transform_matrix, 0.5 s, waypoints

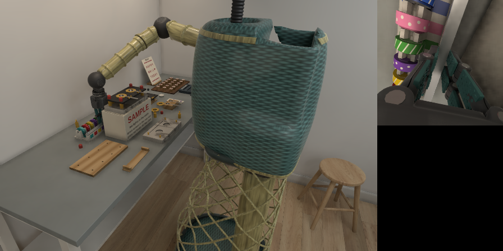R 742 21 910, 1 0 -100, -100 -10 -1, 17. Base. Camera -202 945 1575, 36 -79 -49, -91 -42 2
matrix: 0.097 -0.995 0.008 0.742 -0.995 -0.097 0.004 0.021 -0.003 -0.008 -1.000 0.910; gripper: 0.017
base: 0.000 0.000 0.000

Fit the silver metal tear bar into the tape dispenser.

matrix: 0.098 -0.995 0.009 0.742 -0.995 -0.098 0.004 0.022 -0.003 -0.009 -1.000 0.909; gripper: 0.031
base: 0.000 0.000 0.001
